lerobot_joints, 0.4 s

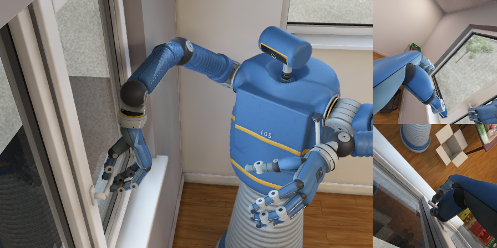R joints 130 2 39 43 -35 -78 -112, 882 -177 1420, 64 -39 -67, -39 59 -71, 9, tips 27 62 196, 39 96 202, 6 98 201, -22 90 193. L joints 151 68 46 128 42 39 -28, 707 261 1505, 59 -75 -30, -80 -59 -7, 154, tips 26 17 196, 37 -167 198, 7 -168 200, -22 -169 194. Torso joints 396. Camera 1461 647 2359, -61 -52 -60, -63 77 -2
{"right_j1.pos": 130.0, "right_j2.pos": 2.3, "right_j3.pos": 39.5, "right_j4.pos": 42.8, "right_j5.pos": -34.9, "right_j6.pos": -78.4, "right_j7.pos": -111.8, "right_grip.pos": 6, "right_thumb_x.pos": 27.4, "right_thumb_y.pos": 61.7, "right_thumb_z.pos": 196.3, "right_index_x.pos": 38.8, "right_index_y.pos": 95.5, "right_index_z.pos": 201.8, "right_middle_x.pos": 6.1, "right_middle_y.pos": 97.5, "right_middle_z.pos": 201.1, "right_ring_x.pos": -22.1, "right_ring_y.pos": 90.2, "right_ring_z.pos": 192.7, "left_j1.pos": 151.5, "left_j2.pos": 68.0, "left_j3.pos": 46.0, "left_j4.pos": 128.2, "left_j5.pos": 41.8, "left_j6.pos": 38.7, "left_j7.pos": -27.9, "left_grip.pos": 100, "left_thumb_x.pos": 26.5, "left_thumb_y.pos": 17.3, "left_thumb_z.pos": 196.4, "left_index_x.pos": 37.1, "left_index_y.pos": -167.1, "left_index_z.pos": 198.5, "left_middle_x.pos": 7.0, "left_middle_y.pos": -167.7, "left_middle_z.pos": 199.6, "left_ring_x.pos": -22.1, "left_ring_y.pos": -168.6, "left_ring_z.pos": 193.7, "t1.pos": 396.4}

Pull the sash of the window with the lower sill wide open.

{"right_j1.pos": 137.3, "right_j2.pos": 4.5, "right_j3.pos": 42.2, "right_j4.pos": 59.1, "right_j5.pos": -33.8, "right_j6.pos": -72.3, "right_j7.pos": -110.5, "right_grip.pos": 0, "right_thumb_x.pos": 30.2, "right_thumb_y.pos": 89.6, "right_thumb_z.pos": 184.5, "right_index_x.pos": 36.2, "right_index_y.pos": 67.8, "right_index_z.pos": 191.3, "right_middle_x.pos": 7.1, "right_middle_y.pos": 83.6, "right_middle_z.pos": 194.8, "right_ring_x.pos": -21.9, "right_ring_y.pos": 88.6, "right_ring_z.pos": 192.1, "left_j1.pos": 151.5, "left_j2.pos": 68.1, "left_j3.pos": 46.0, "left_j4.pos": 128.3, "left_j5.pos": 41.8, "left_j6.pos": 38.8, "left_j7.pos": -27.9, "left_grip.pos": 100, "left_thumb_x.pos": 26.4, "left_thumb_y.pos": 17.3, "left_thumb_z.pos": 196.4, "left_index_x.pos": 37.1, "left_index_y.pos": -167.0, "left_index_z.pos": 198.5, "left_middle_x.pos": 7.0, "left_middle_y.pos": -167.6, "left_middle_z.pos": 199.6, "left_ring_x.pos": -22.1, "left_ring_y.pos": -168.6, "left_ring_z.pos": 193.7, "t1.pos": 396.6}
